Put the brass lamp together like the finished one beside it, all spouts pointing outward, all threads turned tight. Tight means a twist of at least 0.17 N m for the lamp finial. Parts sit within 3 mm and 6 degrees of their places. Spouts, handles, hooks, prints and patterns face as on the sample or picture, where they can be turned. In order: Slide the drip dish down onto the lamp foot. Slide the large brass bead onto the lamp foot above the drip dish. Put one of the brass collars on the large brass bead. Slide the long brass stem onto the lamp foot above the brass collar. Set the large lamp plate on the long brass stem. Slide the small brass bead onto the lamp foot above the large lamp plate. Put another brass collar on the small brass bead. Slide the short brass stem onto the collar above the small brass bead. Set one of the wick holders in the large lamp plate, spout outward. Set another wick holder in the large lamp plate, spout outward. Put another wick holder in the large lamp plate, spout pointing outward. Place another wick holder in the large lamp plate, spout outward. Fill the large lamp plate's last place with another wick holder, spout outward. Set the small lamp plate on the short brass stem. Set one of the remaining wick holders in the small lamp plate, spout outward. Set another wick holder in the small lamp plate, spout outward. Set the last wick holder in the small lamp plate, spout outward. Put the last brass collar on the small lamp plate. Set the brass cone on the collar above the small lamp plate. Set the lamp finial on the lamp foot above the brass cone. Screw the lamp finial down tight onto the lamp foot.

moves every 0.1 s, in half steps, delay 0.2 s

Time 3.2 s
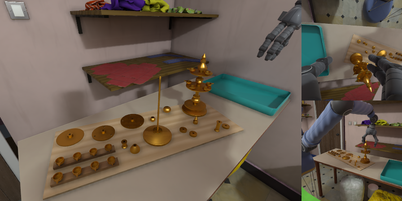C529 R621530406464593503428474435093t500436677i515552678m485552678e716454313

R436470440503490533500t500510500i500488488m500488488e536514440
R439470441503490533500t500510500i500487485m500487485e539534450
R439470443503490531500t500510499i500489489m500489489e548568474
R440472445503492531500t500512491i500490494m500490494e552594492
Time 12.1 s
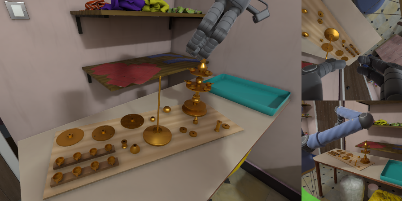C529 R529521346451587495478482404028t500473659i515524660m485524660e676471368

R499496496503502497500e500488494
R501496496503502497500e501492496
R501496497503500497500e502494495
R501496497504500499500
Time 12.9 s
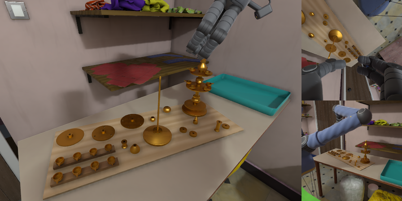C529 R530520346454589499477487404028t500473659i515524660m485524660e674465366

R481498500
R460504506
R438526511499502498500
R426552514500506500500e438496528
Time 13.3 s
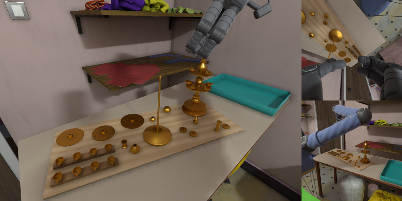C529 R527520347454589499477487403028t500473659i515524660m485524660e669464368

R422564515500508500500e434500530
R424566514500508500500e431510533
R422564515501508502500e427514532
R421562516501508502500e424514531
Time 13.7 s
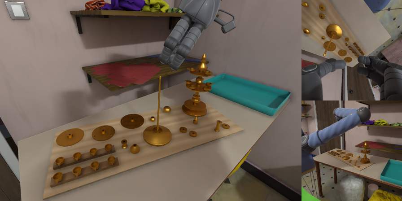C529 R511532351456590500473487405028t500473659i515524660m485524660e652462375

R419558516501508502500e419516529
R415558518501508502500e416518528
R415556518501510502500e415518524
R415556518501510502500e414522522
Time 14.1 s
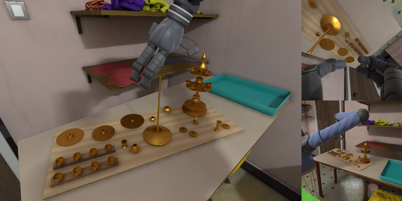C529 R494546355456590502468487406028t500473659i515524660m485524660e633464381

R415556518501510502500e414526520
R415556518501510502500e415528518
R417558517501510502500e415530513
R419560516500510500500e417534512
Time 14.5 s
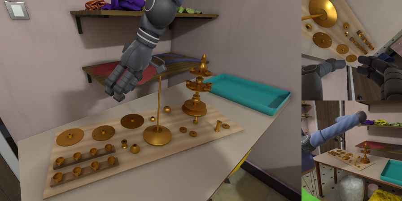C529 R472560361456590505460486409028t500473659i515524660m485524660e612468385

R419558516501510502500e417536511
R418560519501510502500e418538508
R419562518501510502500e419542505
R418562519501510502500e418544502
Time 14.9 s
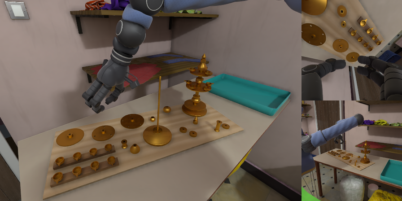C529 R457572365457590507455486412028t500474659i515524660m485524660e593474387

R415556518501508502500
R421550516501506502500
R452530509501504502500
R484508503
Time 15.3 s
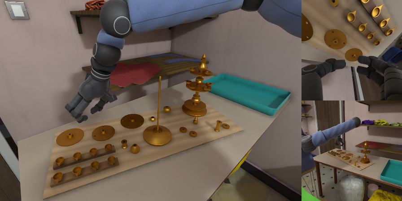C529 R439586370458590509449485415028t500474659i515524660m485524660e574483387

hold
hold
hold
hold
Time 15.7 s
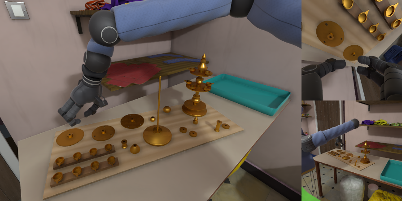C529 R435589371457590510449485416028t500474659i515524660m485524660e573484387

R487492500500504500500
R473492503500508500500
R453518506500514500500
R436548510500520500500e424532483
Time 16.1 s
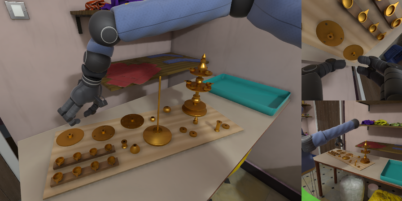C529 R433588371457590511447485417028t500474659i515524660m485524660e570484386

R430560512502522499500
R435558508502518499500
R457550505501512502500
R481546500501508502500
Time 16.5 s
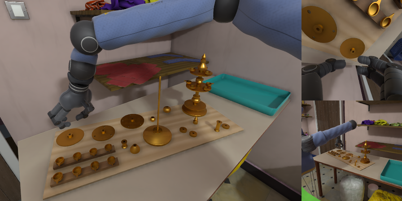C529 R418600375461590517435485426028t500474659i515524660m485524660e553491382

R496526499
hold
hold
hold
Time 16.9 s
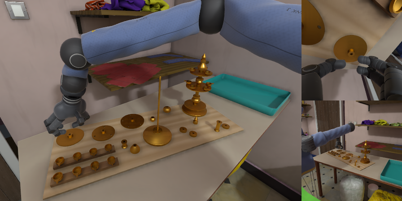C529 R416607376461590518432485428028t500474659i515524660m485524660e550496381

R497518499e491512499
R495538498e489522500
R497538497
R499526496
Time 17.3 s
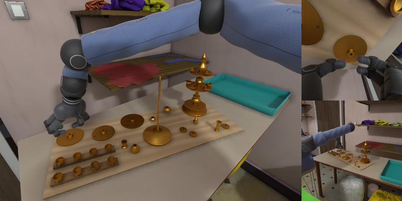C529 R415609375461590518432485428028t500474659i515524660m485524660e549498381

R501512497
hold
hold
hold
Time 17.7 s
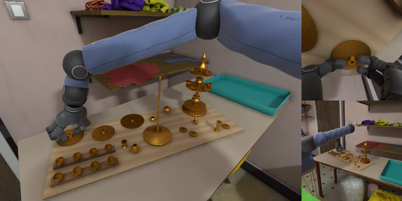C529 R415615375461590518432485428028t500474658i515524660m485524660e548500382

Rt500504500i500495500m500495500
R499498498
Rt500504500i500495500m500495500
Rt500503500i500495500m500495500
Rt500503500i500495500m500495500
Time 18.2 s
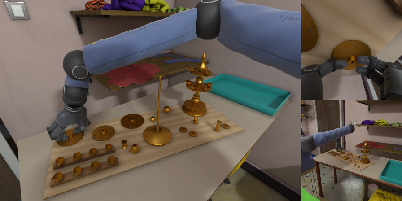C529 R415615375460590518432485428021t500477659i515520660m485520660e548500382

Rt500503500i500501500m500495500
Rt500504500i500501500m500495500
Rt500499500m500495500
Rm500495500
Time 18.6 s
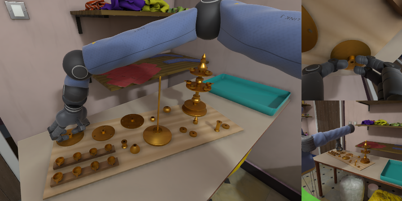C529 R415615375461590518432485428015t500480659i515519660m485515660e548500382

Rm500495500
Rt500501500m500500499
Rt500509496i500494498m500496497
Rt500516492i500489495m500491494
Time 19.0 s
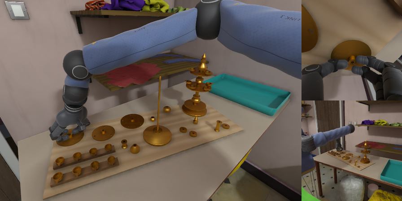C529 R415615375461590518432485428013t500479659i515520660m485509660e548500382

Rt500519489i500484492m500487492
R499492496t500517489m500490494
R499482496t500518489i500481491m500493497
R499470496t500518488i500479490m500495499
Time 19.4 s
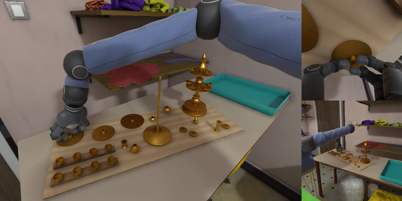C529 R415615376461590518432485428004t500484658i515520660m485500653e548500382

R499462498t500518488i500478489
R501468497t500518488i500477488m500494498
R501478496
Rt500520487i500476487m500494497
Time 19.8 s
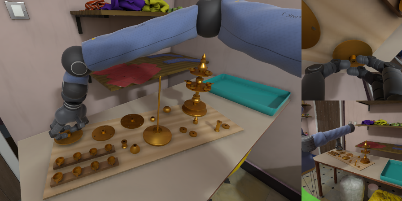C529 R415610376460590519432485428002t500485659i515521662m485498654e549498381

hold
hold
Rt500520486i500475486m500493496
hold
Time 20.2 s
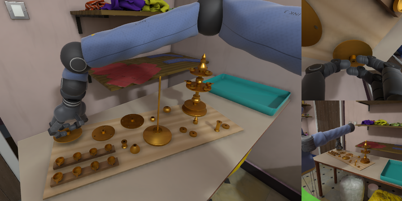C529 R415609375460590518432485428001t500485660i515521662m485497655e549497381

R503492497
hold
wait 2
R510470499
R525446498e523472505
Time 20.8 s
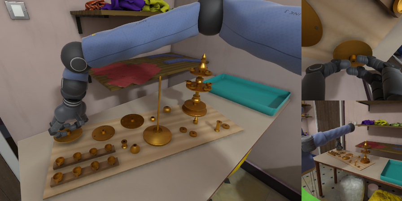C529 R415609375460590518432485428001t500485660i515520663m485497656e550497381

R548430498e544458510
R568430495e560458515
R580430499e572460517
R584432502499502498500e576464516
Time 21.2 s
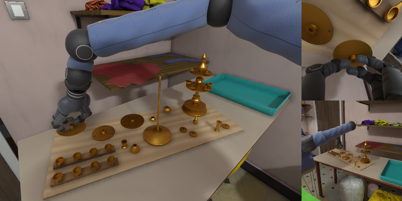C529 R425596375460590519432485428001t500485660i515520663m485497656e560488384

R580432505e576462511
R579430506e577462509
R577426507501500497500e576462505
R576424505e577462502
